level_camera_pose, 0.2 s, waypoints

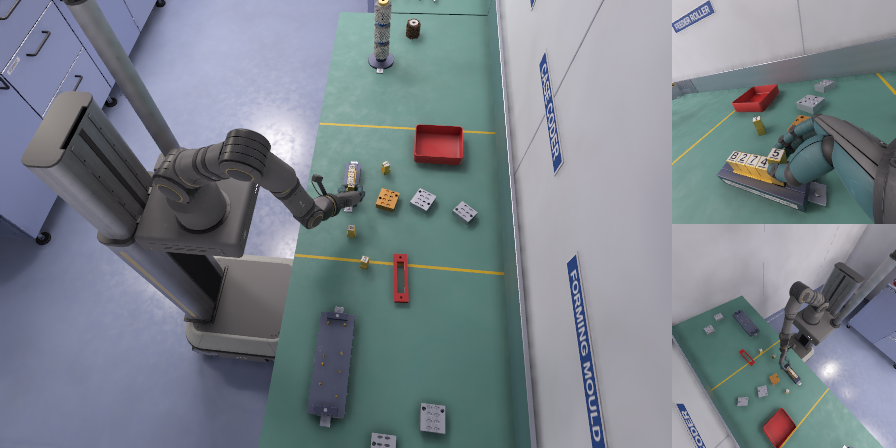R -19 1082 727, 3 55 83, 99 12 -11, 13, tips 12 26 104, 20 52 105, 5 52 105. Base. Camera 1142, -5 87 49, 100 6 0
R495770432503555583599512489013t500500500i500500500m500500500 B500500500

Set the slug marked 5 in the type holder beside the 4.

R495773432508558581599502489000t501514496i499494498m500493497
